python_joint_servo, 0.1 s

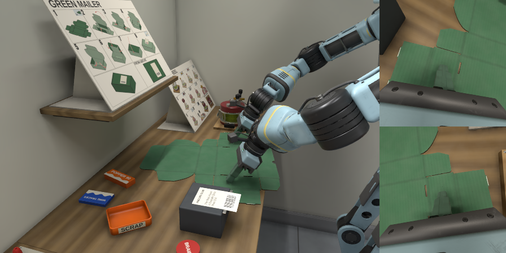R joints 64 29 -92 77 33 -45 58, 548 -151 768, 52 12 -85, 23 -97 0, 0. L joints 64 26 -97 85 25 -66 95, 499 148 768, 51 11 -85, 23 -97 1, 0. Torso joints 514. Base. Camera 363 966 1286, 29 -88 -38, -95 -31 -2
right.servo_j([1.112, 0.498, -1.599, 1.337, 0.583, -0.787, 1.016])
right.gripper.move(0.000)
left.servo_j([1.125, 0.453, -1.698, 1.488, 0.437, -1.146, 1.659])
left.gripper.move(0.000)
torso.move(0.514)
base.move(0.000, 0.000, 0.000)

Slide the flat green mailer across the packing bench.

right.servo_j([1.077, 0.567, -1.601, 1.478, 0.521, -0.846, 1.080])
left.servo_j([1.110, 0.471, -1.707, 1.554, 0.423, -1.183, 1.692])
torso.move(0.512)
